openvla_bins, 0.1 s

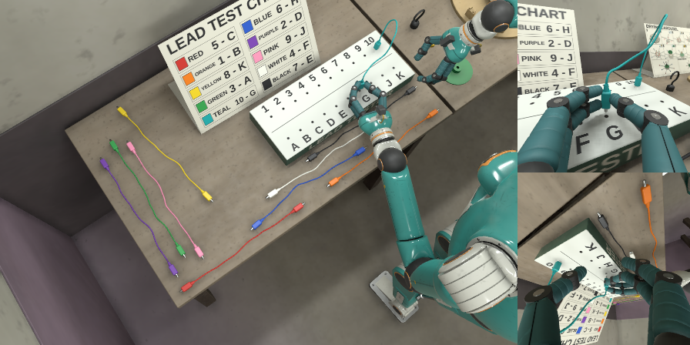R 441 -284 1374, -49 34 80, 13 94 -32, 49, tips 0 -33 145, 12 33 147, -12 33 146. L 284 -235 1411, -26 -89 38, 96 -24 12, 8, tips 0 16 144, 12 -10 146, -12 -9 146. Base. Camera 1351, 0 -32 -95

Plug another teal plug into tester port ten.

128 128 128 128 128 128 100 128 128 128 128 128 128 128 128 128 128 128 128 128 128 127 0 128 128 128 128 128 128 128 128 128 128 128 128
